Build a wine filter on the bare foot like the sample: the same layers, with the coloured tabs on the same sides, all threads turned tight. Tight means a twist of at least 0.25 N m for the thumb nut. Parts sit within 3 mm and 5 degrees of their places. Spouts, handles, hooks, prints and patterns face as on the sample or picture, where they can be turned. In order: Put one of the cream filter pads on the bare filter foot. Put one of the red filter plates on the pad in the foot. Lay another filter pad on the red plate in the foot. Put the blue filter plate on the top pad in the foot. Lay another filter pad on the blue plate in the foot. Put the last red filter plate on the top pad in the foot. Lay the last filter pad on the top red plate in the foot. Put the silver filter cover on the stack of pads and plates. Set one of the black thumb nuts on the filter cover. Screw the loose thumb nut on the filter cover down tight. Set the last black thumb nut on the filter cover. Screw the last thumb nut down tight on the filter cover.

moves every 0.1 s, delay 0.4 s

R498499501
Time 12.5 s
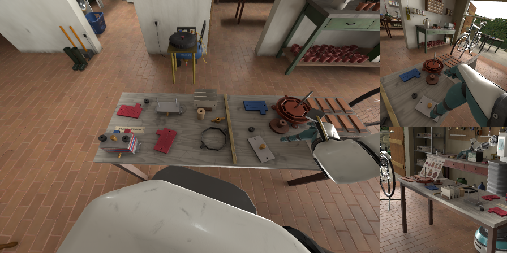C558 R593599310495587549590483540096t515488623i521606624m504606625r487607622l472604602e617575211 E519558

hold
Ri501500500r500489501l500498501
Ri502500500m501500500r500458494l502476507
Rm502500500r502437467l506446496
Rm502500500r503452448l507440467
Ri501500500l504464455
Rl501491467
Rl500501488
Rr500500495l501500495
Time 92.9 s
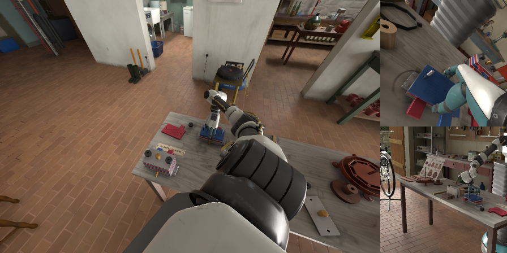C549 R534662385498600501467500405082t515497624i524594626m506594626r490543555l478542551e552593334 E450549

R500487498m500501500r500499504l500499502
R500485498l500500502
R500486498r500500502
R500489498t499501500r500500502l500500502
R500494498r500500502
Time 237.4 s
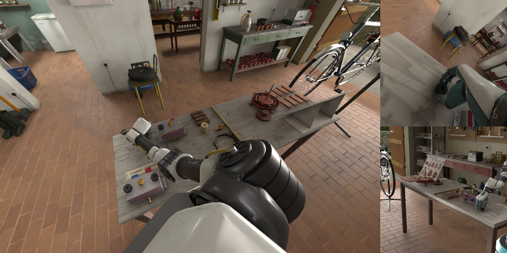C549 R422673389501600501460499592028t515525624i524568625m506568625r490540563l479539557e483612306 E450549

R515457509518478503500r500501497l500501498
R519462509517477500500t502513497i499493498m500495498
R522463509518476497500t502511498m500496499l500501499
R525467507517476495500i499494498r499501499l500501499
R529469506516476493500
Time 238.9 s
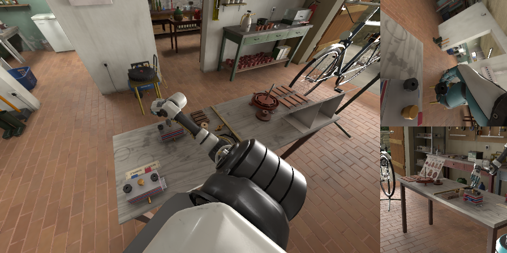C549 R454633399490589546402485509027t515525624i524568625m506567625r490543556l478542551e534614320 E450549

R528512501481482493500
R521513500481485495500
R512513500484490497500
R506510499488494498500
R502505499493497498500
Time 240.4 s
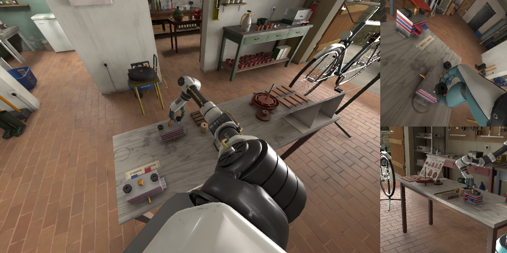C549 R479642398500600501410501457028t515525624i524568625m506567625r490543556l478542551e531596338 E450549

R500503498
R500504498
R500504498
R500504498
R500503499
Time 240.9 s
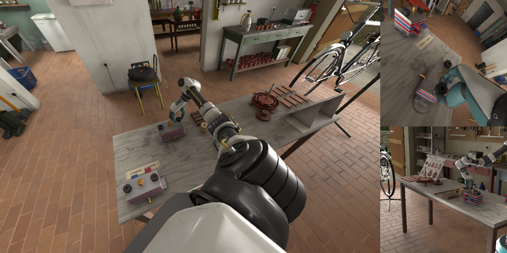C549 R479645398500600500409500459028t515525624i524568625m506567625r490543556l478542551e530597337 E450549

R501504499
R500503499
R500498498t502513496m500495498
Rt502514496i499492498
hold
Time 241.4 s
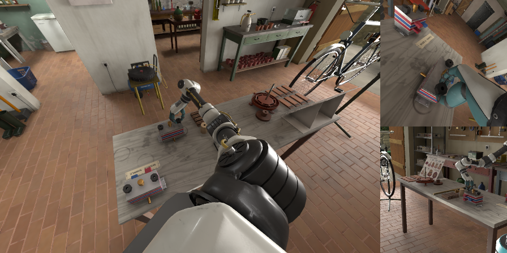C549 R479647398500600500409500459028t515525624i524568625m506567625r490543556l478542551e529597337 E450549

Rt502514497
hold
hold
R501498499500520500500t502512497i498493498m499496499
R502498499501539500500t502513497
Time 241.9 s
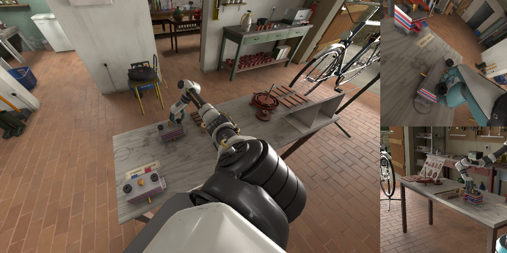C549 R479648398500600500409500459027t516525624i524568625m506567625r490543556l478542551e529597337 E450549

R502498498501550500500t502514496i499492498
R501498498501548501500t501516496i499490498m500494498
R500498498500547501500t502517495i499488497m500492497
R499498498501547501500t503518495i498488497
R499498498501547501500
R499498498501549501500
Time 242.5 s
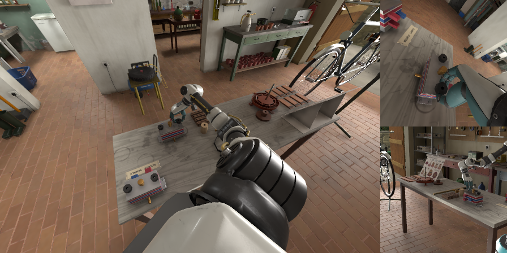C549 R480648398501600500400501496027t515526624i524569625m506567625r490543556l478542551e543600332 E450549

R499498498501550501500
R499498498501554500500
R499498498501556500500
R499498498501559500500
R499498498501559500500
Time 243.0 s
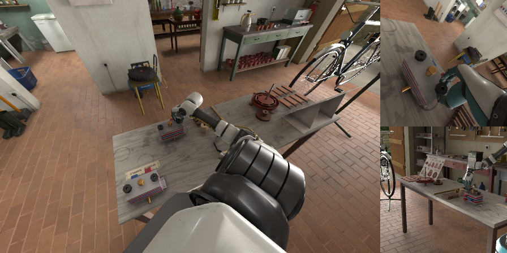C549 R479648398499600500425499566027t515526624i524568625m506567625r490543556l478542551e552606323 E450549

R499498499501559500500
R498498499501559499500
R498498499500559499500
R498498499500559500500t503517496m500493498
R498498499500559500500t502508498i499495499m500497499
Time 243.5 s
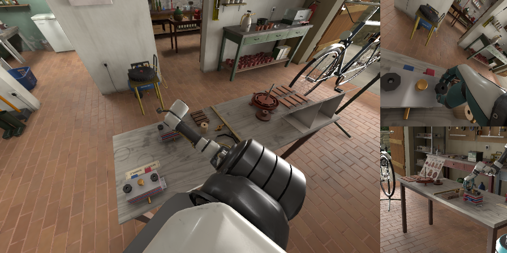C549 R480648398499600502505498600027t515526624i524568625m506567625r490543556l478542551e530620312 E450549

R499498499500559500500t501500500i500501500m500500499
R499498499500545499500t501498500i500503500m500502500
R499498499500523499500t501496500i500504500m500504500
R499498498500492500500i500504500
R500498498499465500500
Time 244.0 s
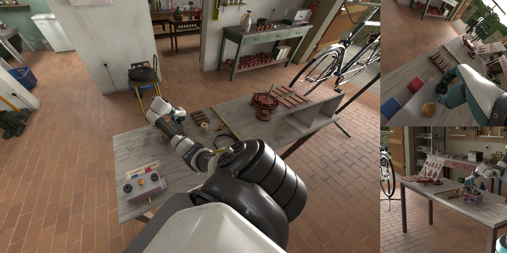C549 R480648398500600502578498563027t514526624i524568625m506567625r490543556l478542551e502615316 E450549

R502498498499447500500i500501500m500501500
R501497499499439499500
R501498499499436499500m500502500r500499501l500499501
R500498499499435499500t500499500r500499502
R500498499499436500500m501501500r500498506l501498505
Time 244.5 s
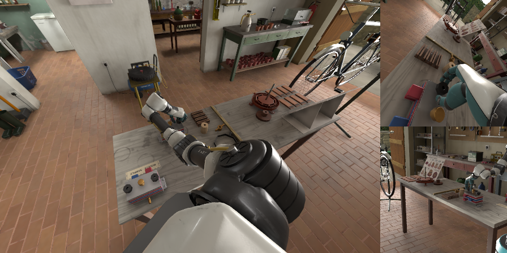C549 R480648397501600502593498536036t515521624i524573625m505571625r490543556l478542551e498611319 E450549

R499498499499436500500r500499504l501499503
R499498499499436500500r500499507l501499505
R499498499500437500500m500501500r500499505l500499504
R500498499499441500500r500499503l500499504
R500498499499447500500r500500502
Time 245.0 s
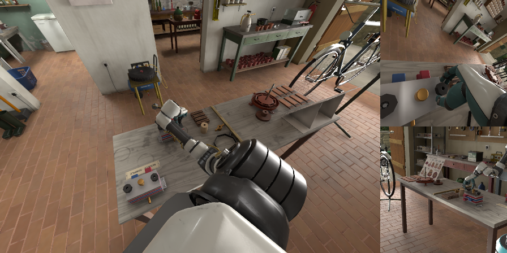C549 R480648398501600501529499596038t515521624i524573625m505573625r490542557l478541552e524620312 E450549

R500498500499451500500r500500501
R500498500499453500500
R500498500499453500500
R500498500498453500500
R500498500499452500500
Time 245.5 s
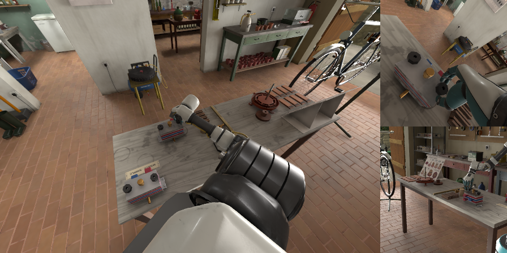C549 R479648397502600501428500570038t514520624i524573625m506574625r490540565l478539559e549608321 E450549

R499498500499450500500i500499500
R499498500500451500500t501504500i500495500m500496500
R499498499499454500500
R500498498500457499500i500495500m500496500
R500497497500466499500t500503501i500500499m500496501
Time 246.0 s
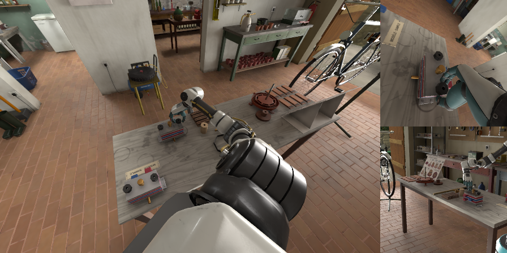C549 R479648398502600501400502501038t514520624i524573625m506574625r490540566l478539559e544600331 E450549

R500497496500480499500i500500499m500501501
Rt500501500i500497500m500501500
Rt500509497i499493499m500497498r500500498l501501499
Rt501517495i499490498m500493497r500500497l501500497
R501498498500503500500t502519495i499490498m500492497r500500497l501500497
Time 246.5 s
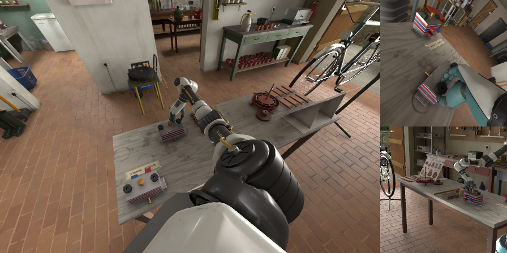C549 R479648398500600501424501435030t515524624i524570626m506568625r490540566l478539559e518593340 E450549

R501498498500515500500t503519495i499489498m500491497r500500497
R501498498501529500500r500500497l501500498
R501498498501539500500r500500497l501500498
R502498498501545501500r500500497l500500498
R501499498501549501500r500500497l500500498
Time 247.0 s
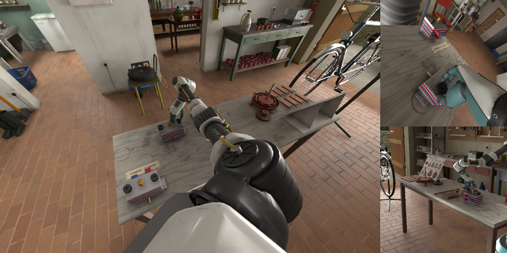C549 R479648398501600501428501431027t514525624i524568625m506567624r490540563l479539557e515591341 E450549

R501499498501550501500
R500499498501550501500t505518495r500501498l500501498
R500498498501549501500
R499498497501548501500
R499498497501548501500t506519495r499501499l500501499
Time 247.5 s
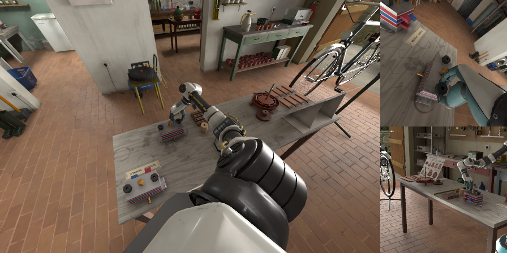C549 R479648398502600501401502483027t513526624i524568626m506567625r490540559l479539554e539600333 E450549

R499498498501549501500
R499498498501553501500
R498498498501558501500i498489497r500502499l500501500
R498498498501561500500
R498499499501564500500
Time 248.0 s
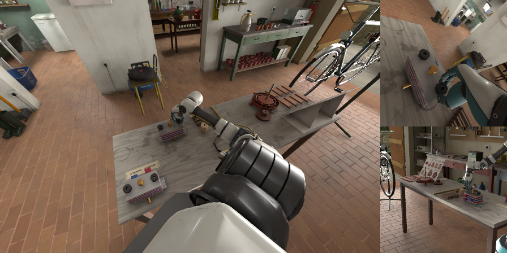C549 R479648398501600501419501558027t513526624i524568626m506567625r490541557l479540552e551605323 E450549

R498499499501565500500
R498498499501566500500
R498498499501565500500
R498498500500565500500t505515496i499491498m500494498
R498498500500564500500t502506499i499497499m500498499
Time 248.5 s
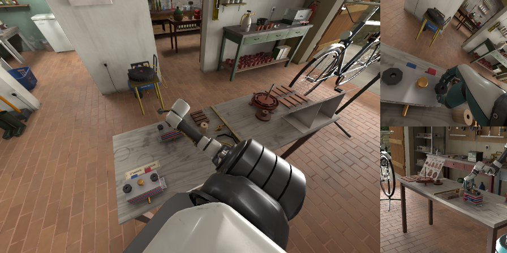C549 R479648398500600500486500599027t514526624i524568626m506567625r490543556l478542551e531619313 E450549

R498498500500562499500t500499500i500501500m500501500
R498498500501542499500t500498500i500503500m500503500
R499498500501516499500t501496500i500505500m500504500
R500498499500484500500t501496500m500503500
R500497498499459500500t501497500m500503500
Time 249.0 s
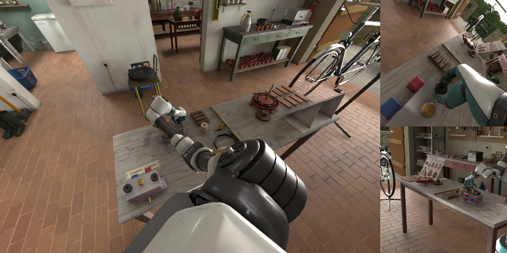C549 R480648398499600501585500553028t514525624i524568626m506567625r490543556l478542551e502614317 E450549

R501498498500443499500
R501498498500438499500i500501500r500499501l500500501
R500498499500436499500r500498504l501498503
R500498499500436499500r500499503l500499503
R500498499500435500500i500499500r500499506l501498505
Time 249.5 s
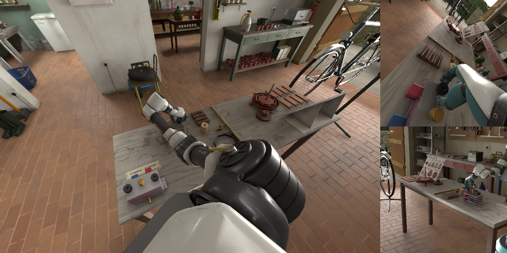C549 R480648398500600501591500541037t514520624i524574626m506572625r490543556l478542551e499612319 E450549

R500498498499436500500m500501501r500499505l500499503
R499498499499436500500r500500504l500500503
R499498499499439500500r500500502l500500502
R499498499499443500500r500500502
R500498499499447500500l501500501
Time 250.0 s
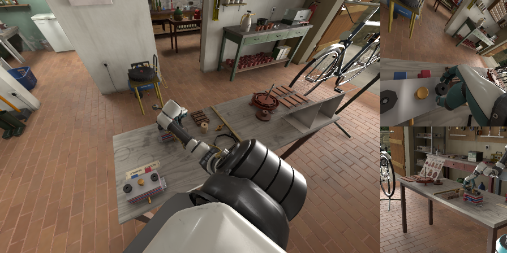C549 R480648398501600501513499599039t514520624i524574626m506573625r490541560l478540555e526620312 E450549

R500498500499451501500l501500501
R500498500499453501500
R500498501499454500500
R500498501499453500500
R500498500499450500500
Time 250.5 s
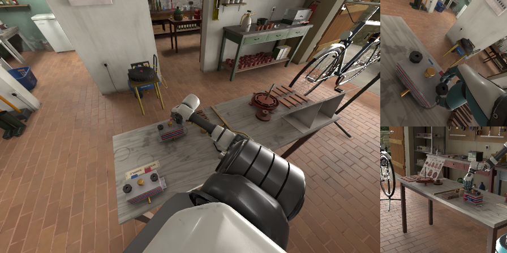C549 R479648397502600501431501572039t514520624i524574626m506574626r490541565l478539558e550607322 E450549

R499498499499449500500t501504501i500495500m500495500
R499498499500452500500m500494500
R499497499500456500500t500505500i500494500m500494500
R500498498500459499500t500506500i500497500m500494500
R500497497500470499500t500502499i500498499m500499499
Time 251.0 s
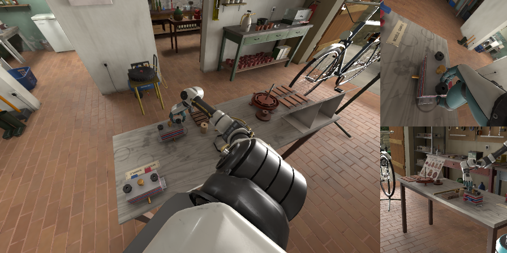C549 R479648398501600501400501504039t514520624i524573626m506574626r490541566l479539559e542600332 E450549

R500497497500484499500t500509498i499494498m500496498r500500499
Rt501517495i499491498m500494497r500500497l500500497
Rt501522494i499489498m500492497
R501497497i499489497r500500497
Ri498488497m500491497r500500497l501501498
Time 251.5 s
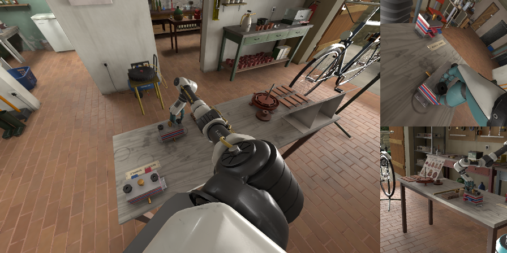C549 R479648398500600501425501433029t515524625i524569626m506567626r490541566l479539559e517592340 E450549

Rt503520494l501501498
R501497498500504500500r500500497l500501498
R501498498501517500500
R501498498501531500500t504521494i499489497r500501497l500500498
R501498498501539500500
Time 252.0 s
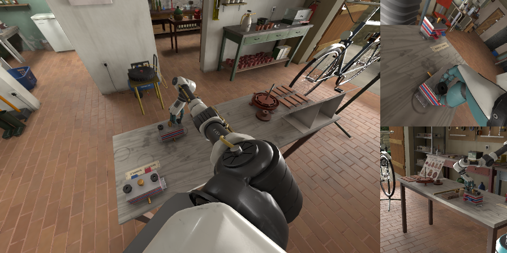C549 R479648397501600501428501430027t514526624i524568625m506566625r490541562l479540556e515591341 E450549

R501498498500544501500l500501498
R501498498500549501500r499501498
R501498498501551501500
R500498497501550501500
R499497497501549501500
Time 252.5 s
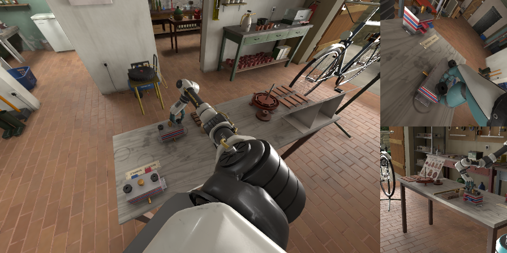C549 R479648398502600501410502456026t514526624i524568625m506566625r490541558l479541553e528598337 E450549

R499497497501548501500
R499497498501548501500t507520494r500501500
R499497498501549501500
R499498498501553501500
R498498498501558500500
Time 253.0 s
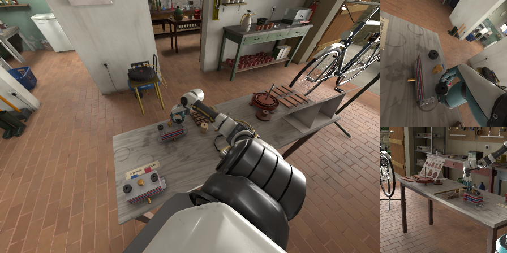C549 R479648398502600501405501532026t513526624i524568625m506567625r490542556l478542551e550602327 E450549

R498498498501562500500
R498498499501564500500
R498498499501566500500
R497497499501565500500
R497497499501564500500
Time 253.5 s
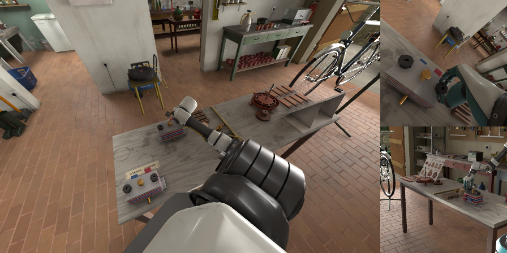C549 R479648397500600500460500591026t514526624i524568625m506566625r490543556l478542551e543614316 E450549

R497498500501565500500t504516496i498491498m500493497
R498497500501565499500t502505499i499497499m500498499
R498497500500561499500t500499500i500501500m500501500
R498497500500540499500t501497500i501503500m500503500
R499497500500513500500t502495500i500505500m500505500
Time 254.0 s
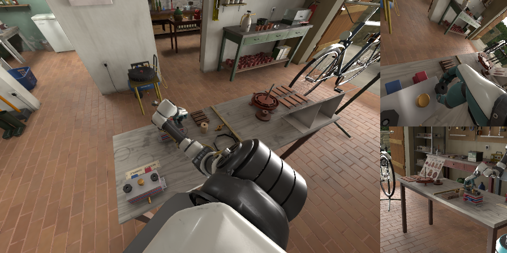C549 R480648398500600501549500587026t515526624i524568625m506566625r490543556l478542551e512619313 E450549

R500498499500480500500t502495500i500505500m500506500r500499502l501498502
R501497498500457500500t501497500i500503500m500505500r500498506l500499503
R501498497500442499500t500499500r500499504l500498506
R501497498500438499500i499500500m500500499
R500498499500436499500m500499500r500500502l500500503
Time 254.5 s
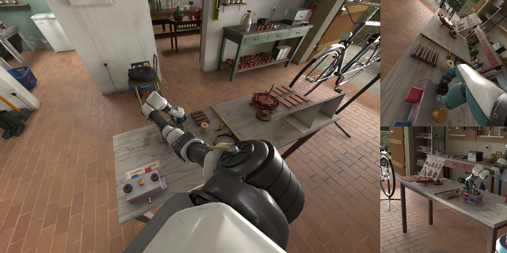C549 R480649398501600501598499520034t514522624i524571625m506571626r490543556l478542551e494607322 E450549

R500498499500435499500l501500502
R499499499500435499500r500500502
R499498499499435500500r500500502
R499498499499437500500r500500502l500500501
R500498499499438500500r500500502
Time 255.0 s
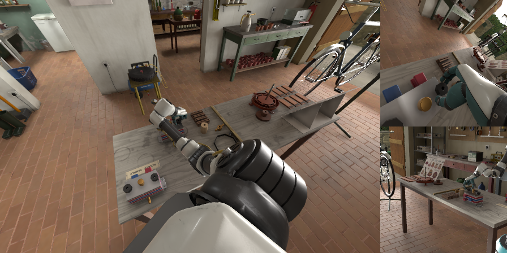C549 R480648398501600501559499581040t515519624i524574626m506575625r490541561l478539557e514620313 E450549

R500498499499444500500
R500498499499449501500r500499501
R499498500499452501500r500499501
R500499500499453500500
R500498501499453500500
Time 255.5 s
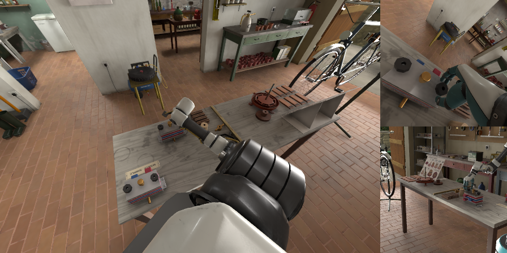C549 R479648398502600501451500587040t515519624i523574626m506574626r490541565l478539559e544613317 E450549

R500498500499452500500
R500497500499450500500
R499497499499450500500t500505500i500495500m500495500
R499497499499453500500
R499498499500457500500t500504500i500495500m500494500
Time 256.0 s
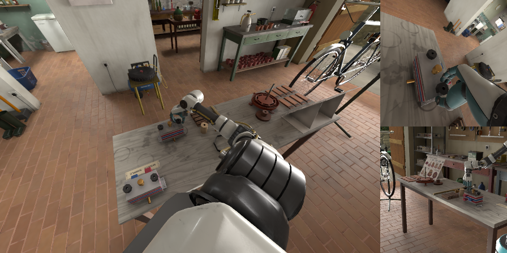C549 R479649397502600501403501526040t515519624i523574626m506574626r490540566l478539560e549602328 E450549

R500498498500460499500t500504500m500494500
R500498497500471499500t500499500i500499500m500499500
Rt500506499i500495499m500498499r500500499l501500499
Rt500514496i499492498m500495497r500500497l501500497
Rt501521494i499489497m500493496
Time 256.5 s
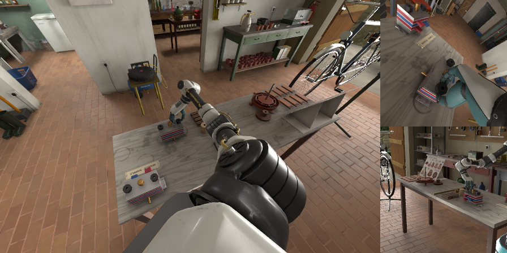C549 R479648398500600501413501451031t515524624i523571626m506569626r490540566l478539560e526597338 E450549

Rt501519495m500492497r500500497l501500497
R500498498501505499500t502519495i499489497m500490497r500500497
R501498498501518500500r500500497l501500498
R501498498501532500500m500491497r500500497l500500498
R501498498500540500500
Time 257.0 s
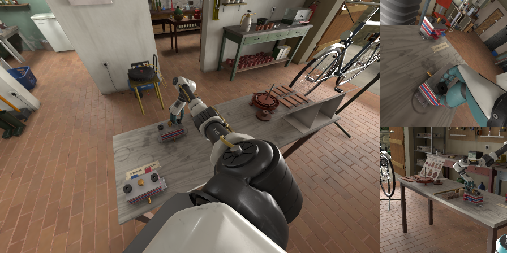C549 R479648398500600501428501431028t515526624i523569625m506567625r490540564l479539557e515591341 E450549

R501498498500545500500t504519495r500501497l500500498
R501498498501549501500
R500498498501550501500
R500498498501550501500t505519495r500501499l500501499
R499498498501548501500
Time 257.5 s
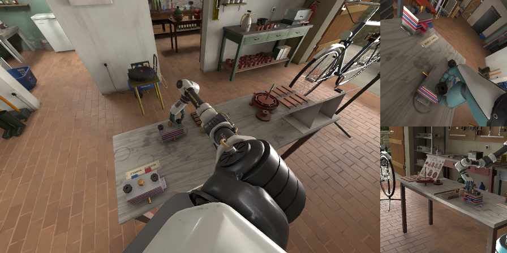C549 R479648398501600501410502457027t513526624i524568625m506567625r490540559l479539554e529598337 E450549

R499498497501548501500
R499498497501548501500t505519495r499501499l500501499
R499498498501550501500
R499498498501554501500
R498498498501559501500
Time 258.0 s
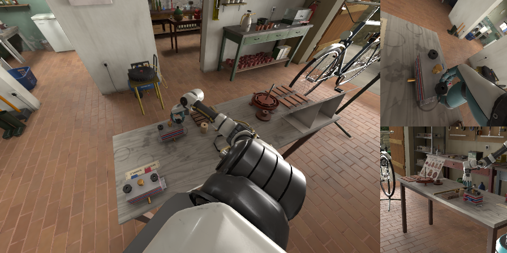C549 R479648398502600501406502534027t514526624i524568625m506567625r490541557l479540552e550602327 E450549

R498498498501563501500t506519494r500501499l500501500
R498498499501564500500
R498498499501564500500
R498498499501566500500
R497498499501565500500
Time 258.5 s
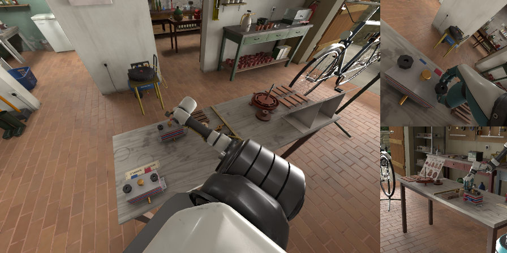C549 R479649398501600500461500592027t514526624i524568625m506567625r490542556l478541551e542615316 E450549

R497498500501565499500t504514497i499492499m500494498
R498498500501564499500t501504499i500498499m500498499
R498497500501559500500t500499500i500501500m500501500
R498497500501538500500t501497500i500504500m500503500
R499497500500511500500t502496500i500505500m500504500
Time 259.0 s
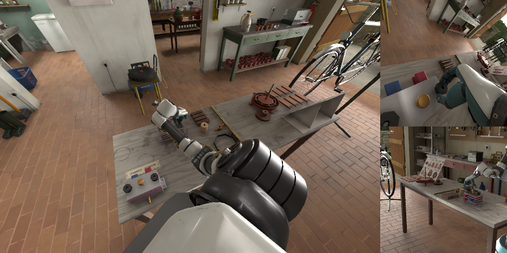C549 R480649398500600500560500580027t515526624i524568625m506567625r490543556l478542551e511619313 E450549

R500498499500478499500
R501498498500455499500i500501500
R501498498500442499500m500501500
R501497498499438499500m500502500r500499502l500499501
R500498499499436499500r500498506l501498505
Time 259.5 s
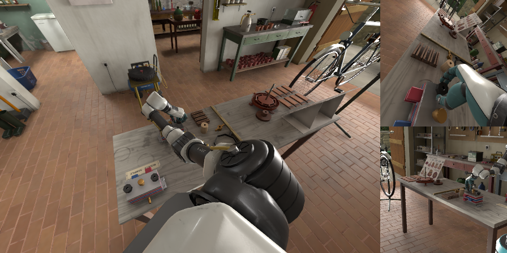C549 R480649398501600501598499520034t515522624i524572625m506571626r490543556l478542551e494607322 E450549

R500498499500436500500r500499504l501497504
R500499499500435500500t500499501r500498504l500499504
R500498499500436500500r500499505l500500503
R499498499499437500500
R499498499499439500500r500501503l501500502
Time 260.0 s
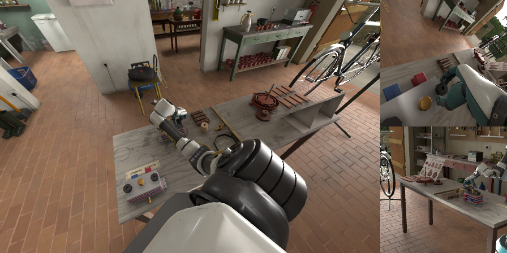C549 R480648398501600501548499588038t515521624i524573625m506574626r490541558l478541553e514620313 E450549

R499498499499444500500
R500498499499449500500r500500501
R500498500499452500500l500499501
R500498500499453500500
R500498501498453500500
